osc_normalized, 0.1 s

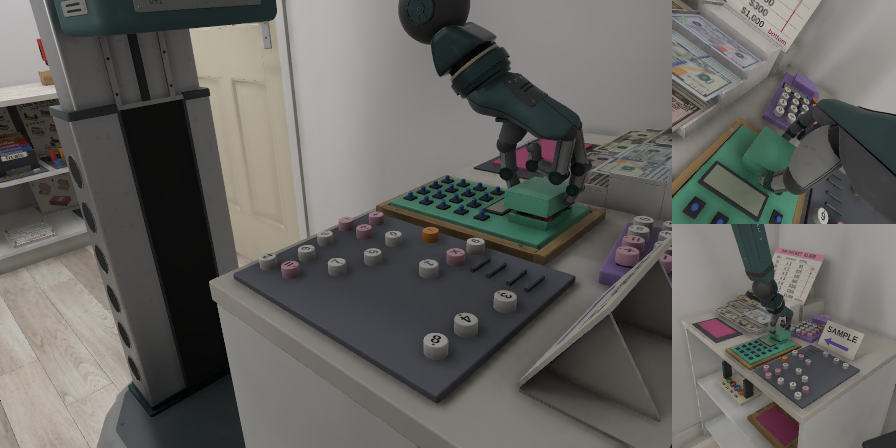R 631 176 833, 0 17 -99, 100 3 0, 31, tips 16 15 124, 16 78 125, 6 44 65. Camera 880 -347 1041, -70 59 -40, 67 74 -7

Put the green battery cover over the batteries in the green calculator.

[0.000, 0.000, 0.000, 0.000, 0.000, 0.000, 0.67, 0.000, 0.000, 0.000, 0.000, 0.000, 0.000, 0.000, 0.000, 0.000]
